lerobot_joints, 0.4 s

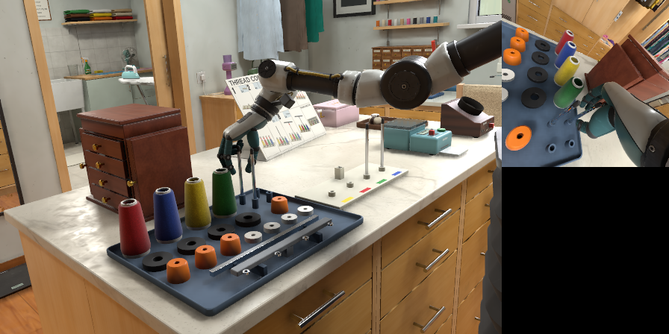R joints 56 4 42 34 -70 -47, 685 -181 98, 4 9 -99, 74 66 9, 25, tips 15 27 124, 24 67 126, 7 67 125, -10 40 66, -22 39 60. Torso joints 439. Base. Camera 181 734 416, 44 -85 -29, -89 -44 -7
{"j1.pos": 56.5, "j2.pos": 4.3, "j3.pos": 42.5, "j4.pos": 34.1, "j5.pos": -70.4, "j6.pos": -47.4, "grip.pos": 26, "thumb_x.pos": 15.0, "thumb_y.pos": 26.9, "thumb_z.pos": 124.4, "index_x.pos": 23.7, "index_y.pos": 66.6, "index_z.pos": 125.5, "middle_x.pos": 6.6, "middle_y.pos": 66.8, "middle_z.pos": 125.4, "ring_x.pos": -10.1, "ring_y.pos": 40.1, "ring_z.pos": 65.9, "little_x.pos": -21.8, "little_y.pos": 39.0, "little_z.pos": 59.5, "t1.pos": 439.0, "forward.pos": 0.0, "left.pos": 0.0, "turn_left.pos": 0.0}

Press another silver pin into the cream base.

{"j1.pos": 56.1, "j2.pos": 4.2, "j3.pos": 40.2, "j4.pos": 34.6, "j5.pos": -67.8, "j6.pos": -49.1, "grip.pos": 26, "thumb_x.pos": 15.0, "thumb_y.pos": 27.0, "thumb_z.pos": 124.4, "index_x.pos": 23.7, "index_y.pos": 66.6, "index_z.pos": 125.6, "middle_x.pos": 6.4, "middle_y.pos": 67.8, "middle_z.pos": 125.5, "ring_x.pos": -10.2, "ring_y.pos": 40.1, "ring_z.pos": 65.4, "little_x.pos": -21.5, "little_y.pos": 39.0, "little_z.pos": 59.6, "t1.pos": 439.0, "forward.pos": 0.0, "left.pos": 0.0, "turn_left.pos": 0.0}
